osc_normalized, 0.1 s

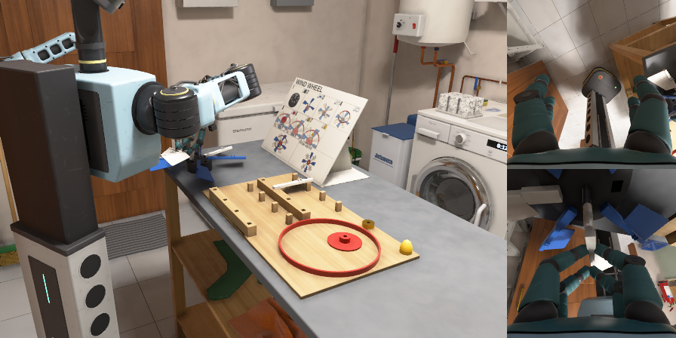R 386 37 94, -61 6 -79, -17 -98 6, 5, tips 18 -11 130, 19 11 131, -19 2 129, -19 -8 130. L 349 402 216, 0 0 -100, 57 -82 0, 112, tips 19 66 131, 19 -66 131, -19 -66 131, -19 66 131. Base. Camera -609 -862 553, 78 50 -37, 54 -84 0

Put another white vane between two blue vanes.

[0.002, 0.000, -0.015, 0.000, -0.002, -0.005, 1.00, 0.000, 0.000, 0.000, 0.000, 0.000, 0.000, 0.000, 0.000, 0.000, 0.000, 0.000, 0.000, 0.000, 0.000, 0.000, 0.000, 0.000, 0.000, -1.00, 0.000, 0.000, 0.000, 0.000, 0.000, 0.000, 0.000, 0.000, 0.000, 0.000, 0.000, 0.000, 0.000, 0.000, 0.000]
